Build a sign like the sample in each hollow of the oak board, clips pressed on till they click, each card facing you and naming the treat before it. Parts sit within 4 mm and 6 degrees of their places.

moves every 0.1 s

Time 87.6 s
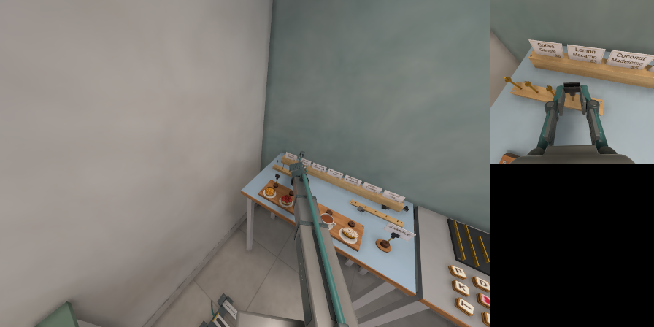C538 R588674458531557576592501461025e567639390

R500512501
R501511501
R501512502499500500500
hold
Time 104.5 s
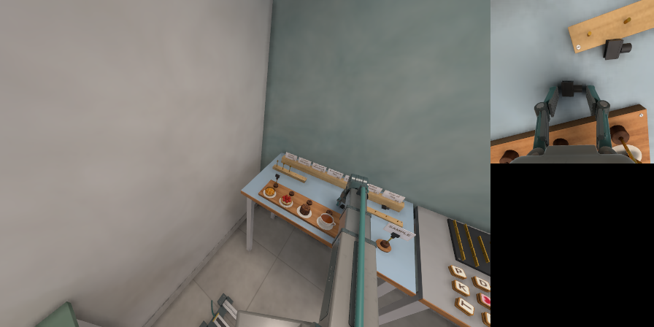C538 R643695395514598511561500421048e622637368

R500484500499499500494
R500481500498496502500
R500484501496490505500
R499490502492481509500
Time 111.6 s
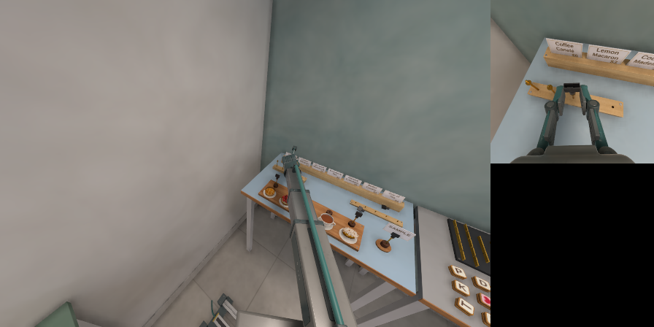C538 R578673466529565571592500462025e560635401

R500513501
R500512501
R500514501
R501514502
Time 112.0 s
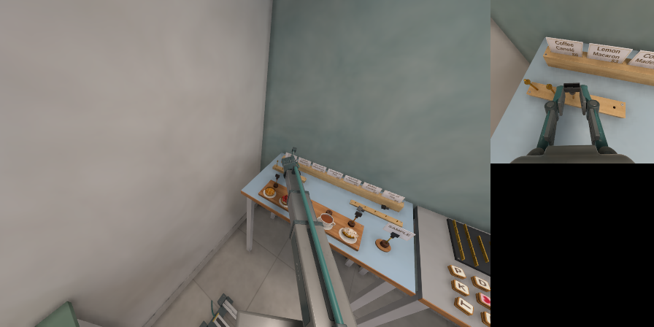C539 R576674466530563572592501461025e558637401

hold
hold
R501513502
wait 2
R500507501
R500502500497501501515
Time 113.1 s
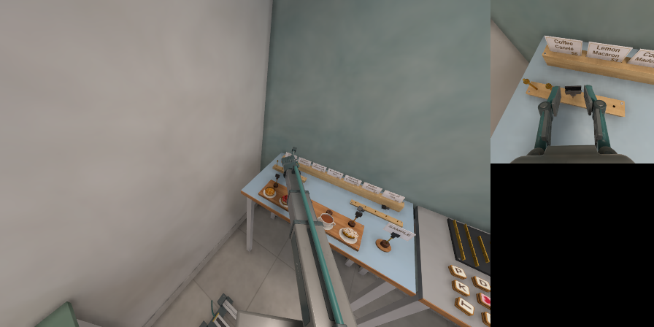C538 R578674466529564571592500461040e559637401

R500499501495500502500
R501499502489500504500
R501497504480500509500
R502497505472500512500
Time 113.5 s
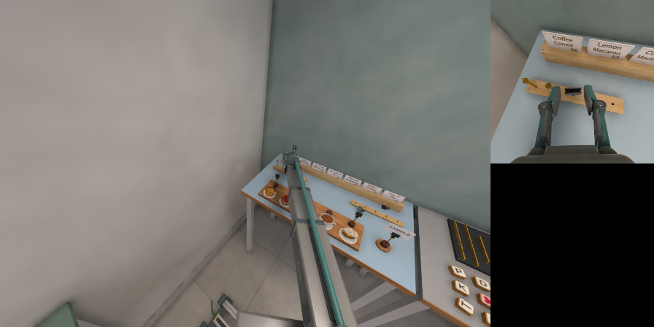C538 R578674466526574562592500461040e561633405

R502495506464500516500
R502493506459499517500
R501492506459499518500
R501492506461499517500
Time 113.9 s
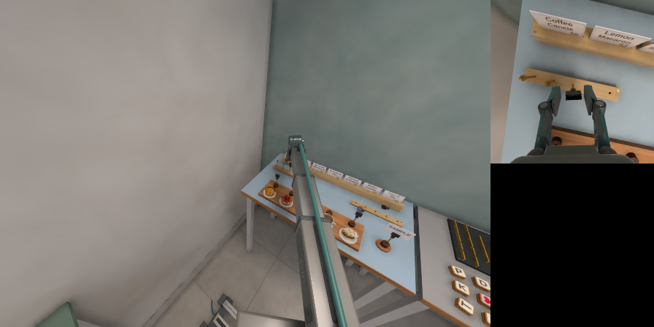C538 R579673468511596526592500461040e568620426

R501493504468500514500
R501494503476500510500
R500497502485500506500
hold
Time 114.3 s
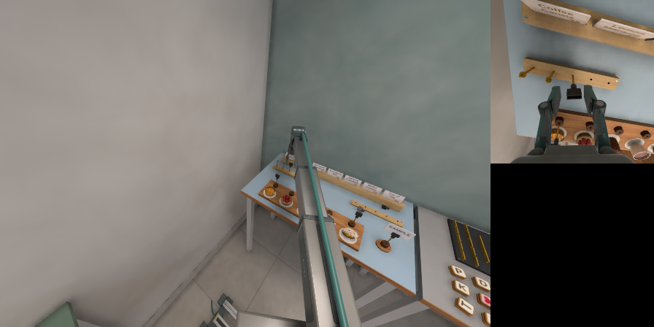C538 R579671469501600501592500461040e575615443

R500500500
hold
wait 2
R500503497
R499506495
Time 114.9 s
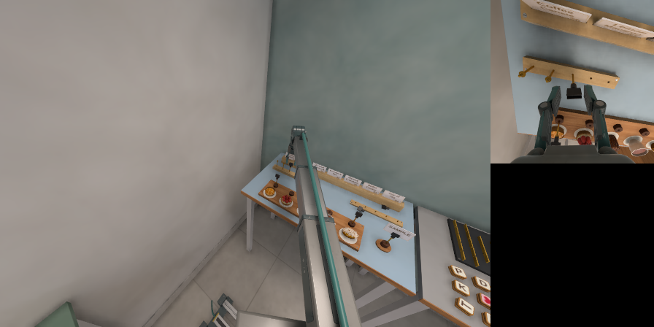C538 R579671469500600500592500462040e576615445

R499506495
hold
hold
R500501499500500500460
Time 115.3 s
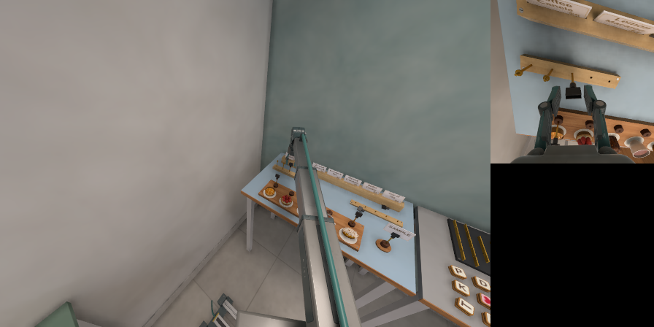C538 R579672468500600500592500462040e575617443

hold
hold
R500500500
hold
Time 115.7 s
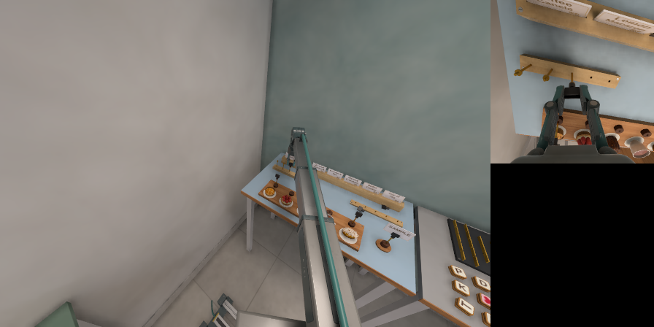C538 R579673468500600500592500462026e575617443

hold
hold
hold
hold
hold
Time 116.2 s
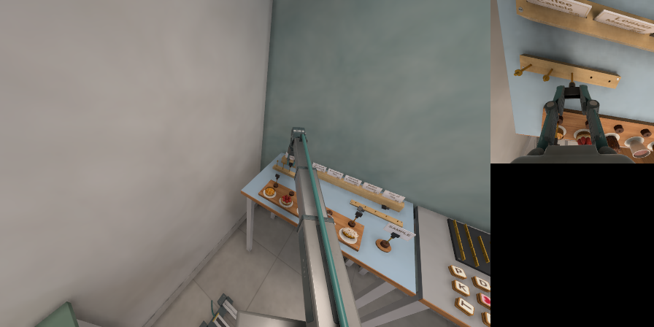C538 R579673468500600500592500462025e575617443

R500491500
R501483499
R502477495
R505478489500501500500
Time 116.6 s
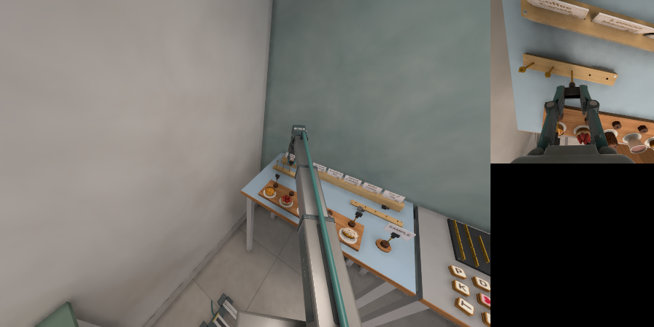C538 R579668467500600500592500462025e576614443

R512484475500503500500
R518490460499504500500
R525495444499505501500
R530498434498506501500
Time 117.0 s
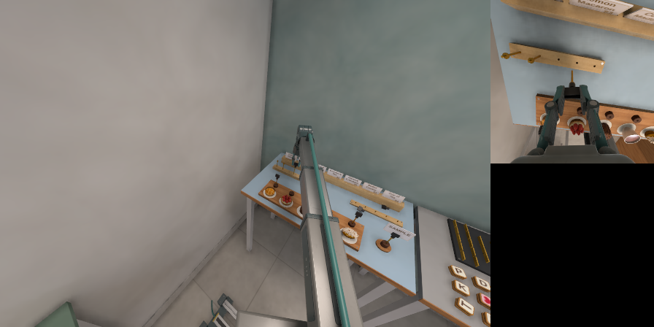C538 R585665455500600499591500458025e580610433

R533498428498506501500
R534498425498507501500
R534498424498507501500
R534498424498507501500
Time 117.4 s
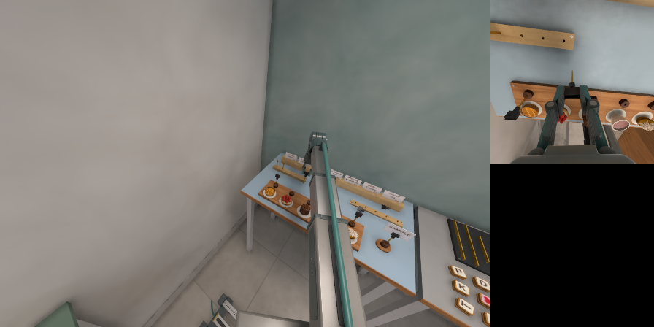C538 R595664432498600498587501451025e589610412

R535498424498507500500
R535498424498507500500
R534498424498507500500
R534498425498507501500
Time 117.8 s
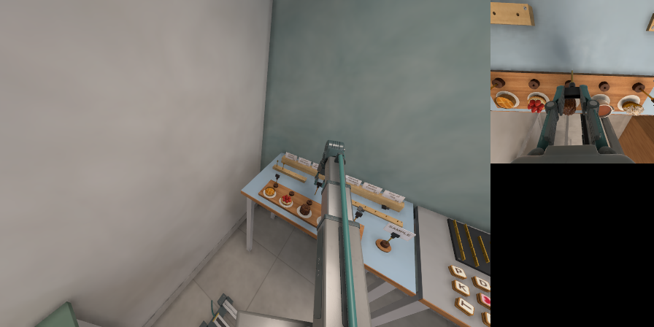C538 R606663409497600496583500445025e598610390

R532498429498506501500
R530498435498506501500
R523498447
R517499461499503500500
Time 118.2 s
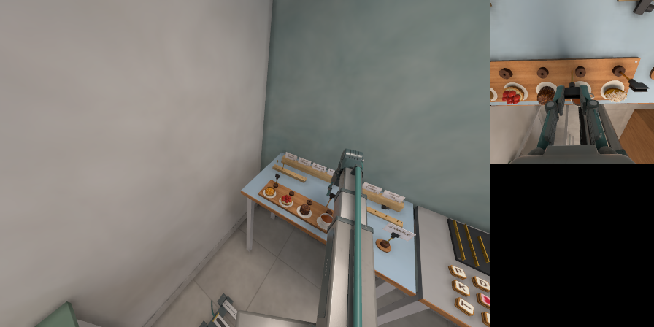C538 R615663389496600495580500440025e607609371

R510499477499502500500
hold
hold
R501500499
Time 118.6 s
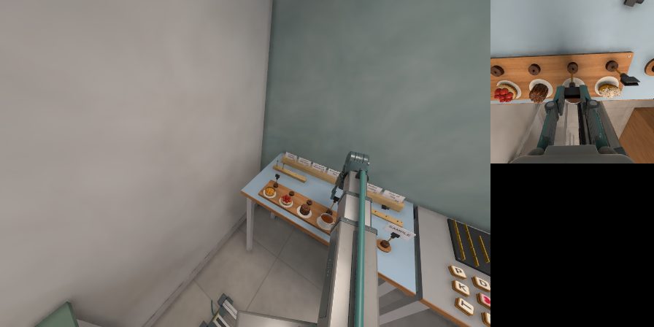C538 R617663385496600494579500439025e609609366

hold
hold
R500506500500500499500
R501512500
R501516500
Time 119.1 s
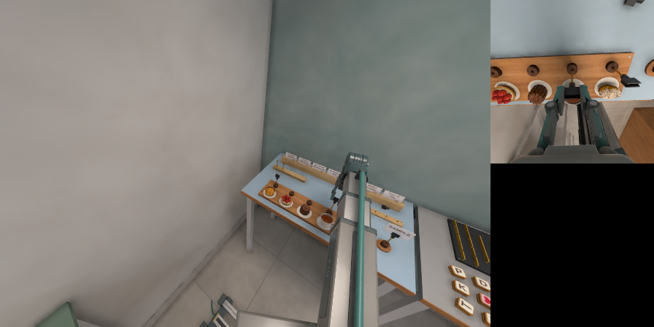C538 R617665385496600494579499439025e608610366

R501517500
R500516500
R500514499
R500510500
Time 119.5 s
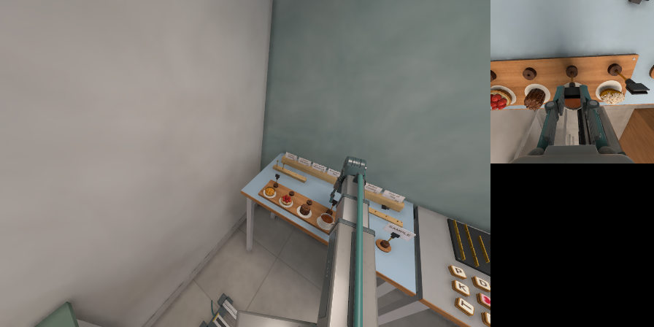C538 R618669385497600494579499439025e608615366

R500505500
hold
hold
R500501500500500500513
hold
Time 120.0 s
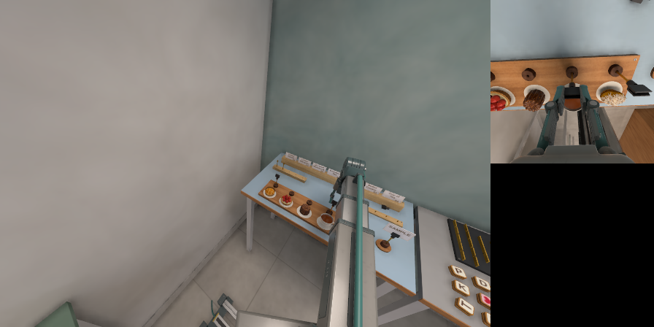C538 R618670385497600494579499439025e608616366

hold
hold
hold
hold
R500498500
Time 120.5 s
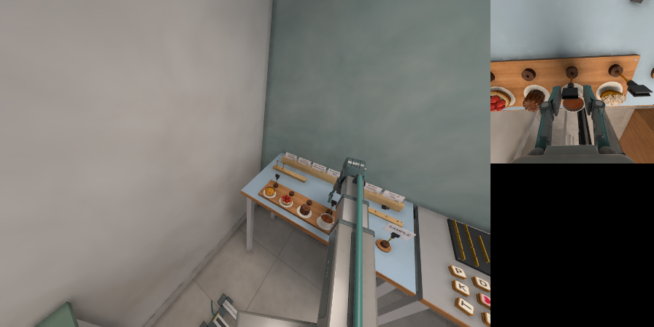C538 R618670385497600494579499439038e608616366

R500491500
R500484500
R504480501
R510482501500500499512
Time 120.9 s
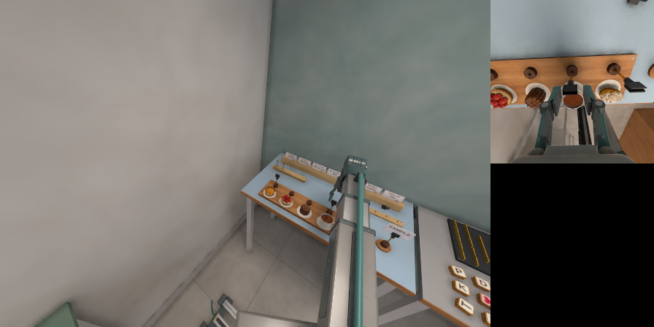C538 R618667385497600494579499439038e609613366

R523492502501500499500
R537503504502499498500
R554513506504499498500
R567518508504499497500
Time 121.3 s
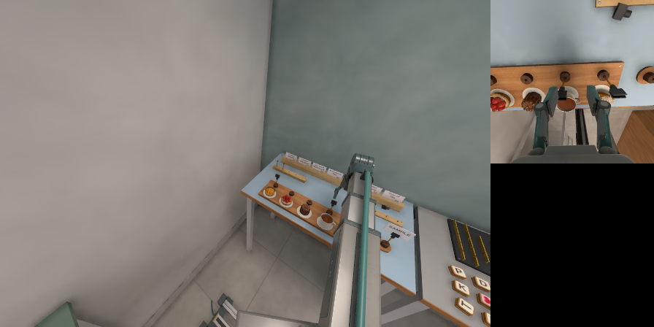C538 R625665386498600496579499439050e616612367

R575521508505499496500
R578522509505499496500
R579524508506498496500
R580524508506498496500
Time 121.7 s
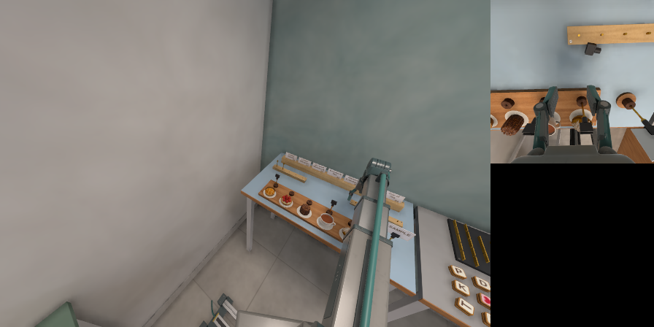C538 R650673389501600501580500440050e635617368

R580523508506499496500
R580523508505499496500
R580523509505499496500
R579523509505499495500
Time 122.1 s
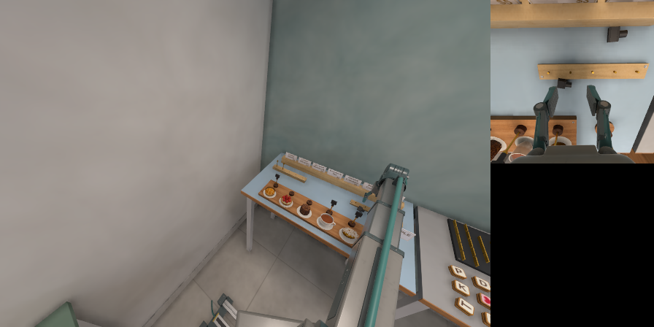C538 R675680392505600507581500442050e656624369

R575522508505499496500
R568520507505499496500
R555516506504499497500
R540512504
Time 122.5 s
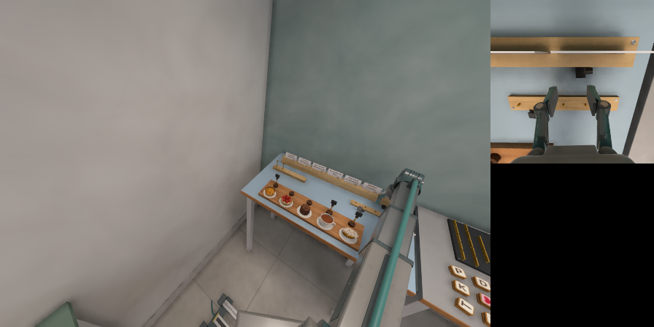C538 R697686394508599513582500442050e674630370

R524507503502499498500
R512503501501500499500
hold
hold
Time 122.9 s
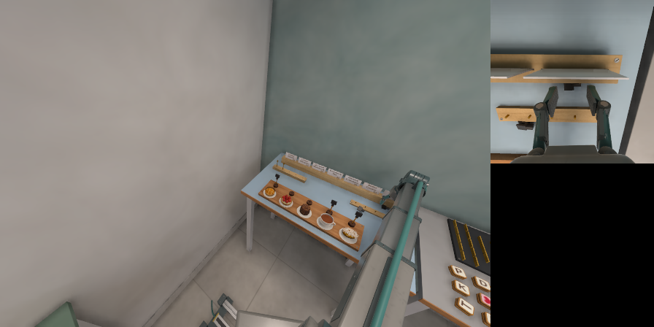C538 R703688395510599514582500443050e680632370

hold
R500507500
R500513500
R500519500
